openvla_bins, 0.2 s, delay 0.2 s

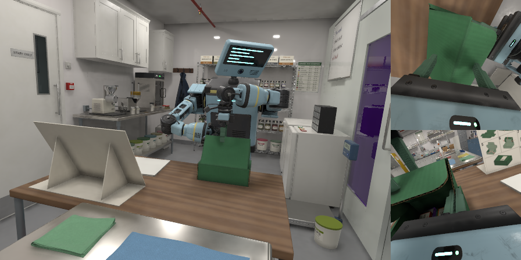R 61 89 1199, -35 28 -89, -93 -4 36, 2. L 135 33 1145, -2 97 26, 22 -25 94, 86. Base. Camera 1280, 4 -98 -17

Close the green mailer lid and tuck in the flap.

128 128 128 128 128 128 9 128 128 128 128 128 128 200 128 128 128
